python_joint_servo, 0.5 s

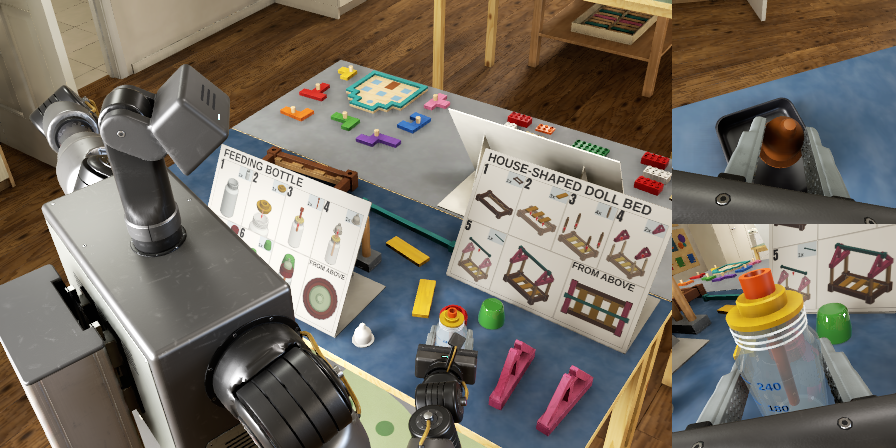R joints 13 9 -39 82 -6 -7 -165, 565 22 72, 74 65 -19, 66 -75 0, 59. L joints 58 83 -121 68 -7 -31 -27, 296 900 84, 26 74 -62, 94 -33 1, 34. Torso joints 794. Base. Camera -191 -753 1197, 43 66 -61, 81 -58 -6
right.servo_j([0.221, 0.152, -0.689, 1.431, -0.109, -0.116, -2.885])
right.gripper.move(0.059)
left.servo_j([1.016, 1.452, -2.116, 1.195, -0.123, -0.548, -0.468])
left.gripper.move(0.034)
torso.move(0.794)
base.move(0.000, 0.000, 0.000)

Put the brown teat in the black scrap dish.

right.servo_j([0.220, 0.152, -0.689, 1.433, -0.109, -0.116, -2.885])
right.gripper.move(0.045)
left.servo_j([0.854, 1.294, -2.143, 1.003, -0.072, -0.497, -0.312])
left.gripper.move(0.026)
